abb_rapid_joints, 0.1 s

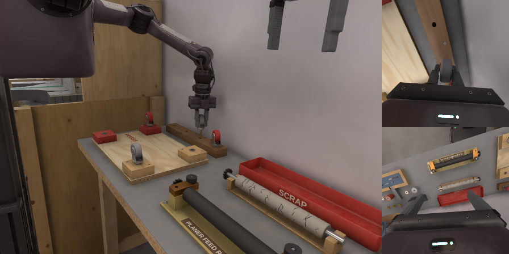R joints -12 136 17 105 -75 42 124, 436 -374 1295, 0 0 -100, 0 100 0, 110. L joints 90 28 -122 64 -60 13 29, 584 245 962, 0 0 -100, 98 -18 0, 27. Torso joints 891. Base. Camera 77 -716 1285, 41 86 -30, 91 -42 3
T_ROB_R: MoveAbsJ [-12.4,135.9,17.0,105.3,-74.7,42.5,123.5], vmax, fine, tool0;
T_ROB_R: g_MoveTo 110.0;
T_ROB_L: MoveAbsJ [89.6,27.7,-122.0,63.6,-60.3,13.1,29.2], vmax, fine, tool0;
T_ROB_L: g_MoveTo 27.5;
Set_torso [890.8];
Set_base [0.0,0.0,0.0];

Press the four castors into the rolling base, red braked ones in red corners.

T_ROB_R: MoveAbsJ [-12.5,135.7,16.9,105.4,-74.6,42.2,123.6], vmax, fine, tool0;
T_ROB_L: MoveAbsJ [92.8,28.9,-120.1,70.2,-63.4,11.6,36.3], vmax, fine, tool0;
T_ROB_L: g_MoveTo 0.0;
Set_torso [892.0];
